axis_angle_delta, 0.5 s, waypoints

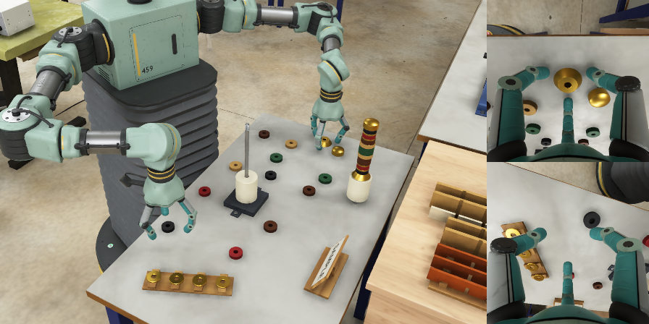R 503 -239 69, 0 0 -100, -14 99 0, 76, tips 0 -45 146, 40 23 146, -40 23 146. L 435 369 15, 0 0 -100, 61 79 0, 65, tips 0 41 147, 36 -20 146, -35 -20 146. Base. Camera 1256 -620 888, -62 50 -61, 62 78 1

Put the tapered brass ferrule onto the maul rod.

right position: 0.0 0.0 0.0; gripper: 7.6; thumb: 0.0 0.1 0.0; index: 0.0 0.0 0.0; middle: 0.0 0.0 0.0
left position: 0.0 0.0 0.1; rotation: -0.07 0.03 -1.00 0.5; gripper: 4.0; thumb: 0.0 -1.3 0.0; index: -1.1 0.6 0.1; middle: 1.1 0.5 0.1
base: 0.0 0.0 0.0
